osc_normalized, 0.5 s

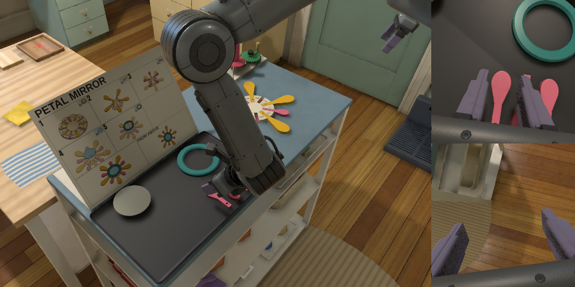R 404 -342 136, 22 29 -93, 74 -67 -3, 94. L 116 500 56, 55 24 -80, 40 -92 0, 38. Base. Camera -431 747 813, 64 -30 -71, -42 -91 0

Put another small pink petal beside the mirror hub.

[0.000, 0.000, 0.000, 0.000, 0.000, 0.000, -1.00, 0.063, 0.025, -0.097, 0.000, 0.000, 0.000, 0.20, 0.000, 0.000, 0.000]
